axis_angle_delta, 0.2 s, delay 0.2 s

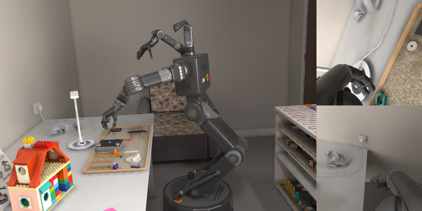R 461 -226 478, -5 41 -91, 99 12 0, 96, tips 15 -12 123, 21 106 124, 4 106 125, -13 107 122, -28 104 102. L 448 387 92, -9 36 -93, -99 -11 5, 32, tips 15 -23 124, 24 -71 126, 6 -70 125, -10 -40 66, -21 -39 59. Base. Camera -648 1992 696, 41 -88 -24, -91 -40 -7

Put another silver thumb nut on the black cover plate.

right position: 0.0 0.0 0.0
left position: 2.8 -3.6 0.1; rotation: -0.13 -0.33 0.94 18.0; thumb: 0.0 0.0 0.0; index: 0.0 0.0 0.0; middle: 0.0 -0.1 0.0; ring: 0.0 0.0 0.0; little: 0.1 0.0 0.0
